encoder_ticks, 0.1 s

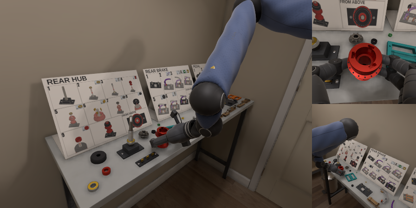R joints 112 40 -141 128 -73 -55 -61, 730 -384 27, 68 -36 -64, -47 -88 0, 52, tips 0 -39 164, 15 36 163, -15 36 163. Torso joints 674. Base. Camera 548 162 421, 34 -86 -38, -92 -39 7
3320,2501,445,3507,1219,1427,1349,52,0,-39,164,15,36,163,-15,36,163,674,0,0,2048

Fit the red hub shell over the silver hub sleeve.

3320,2504,446,3507,1224,1427,1343,47,0,-37,161,15,32,160,-15,32,160,674,0,0,2048
